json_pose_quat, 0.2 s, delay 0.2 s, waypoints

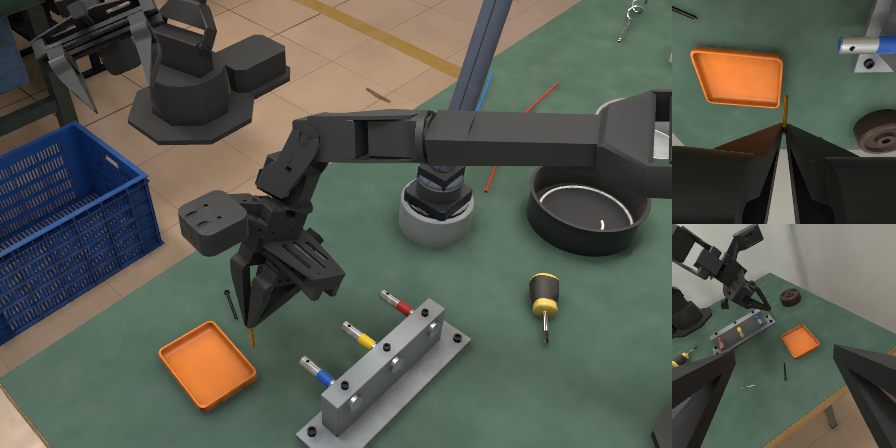R 286 -260 230, 31 86 -41, 86 -44 -26, 66. L 346 20 117, 46 -4 -89, 9 100 0, 3. Camera 603 384 664, -52 -50 -69, -69 72 0
{"right": {"position": [0.286, -0.260, 0.230], "rotation": [0.372, -0.752, -0.375, -0.394], "gripper": 0.066}, "left": {"position": [0.346, 0.020, 0.117], "rotation": [0.235, 0.043, 0.971, -0.010], "gripper": 0.003}}

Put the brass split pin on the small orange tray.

{"right": {"position": [0.285, -0.260, 0.230], "rotation": [0.371, -0.752, -0.376, -0.394]}, "left": {"position": [0.380, -0.031, 0.083], "rotation": [0.262, 0.075, 0.962, -0.017], "gripper": 0.000}}
